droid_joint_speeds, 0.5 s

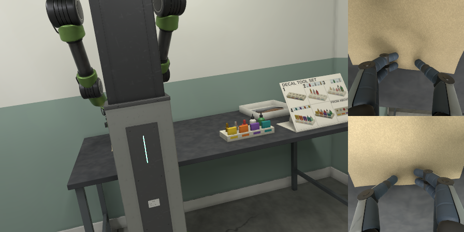R joints -19 25 41 11 -104 16, 481 -61 817, 2 0 -100, 100 4 2, 34, tips 0 -26 145, 12 24 146, -12 26 146. L joints -9 19 52 8 -109 11, 472 144 817, 1 0 -100, -100 -4 -1, 34, tips 0 27 145, 12 -24 147, -12 -24 146. Torso joints 794. Base. Camera -1138 54 1331, 95 -18 -25, -22 -97 -12

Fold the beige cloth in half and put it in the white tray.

[0.00, -0.01, 0.03, 0.00, -0.01, 0.00, 0.89, 0.000, 0.007, 0.001, 0.000, -0.008, 0.001, 0.000, -0.009, -0.001, 0.00, -0.02, 0.03, 0.00, -0.01, 0.00, 0.85, 0.000, -0.004, 0.000, 0.000, 0.006, 0.000, 0.000, 0.005, 0.000, 0.001, 0.000, 0.000, 0.000]
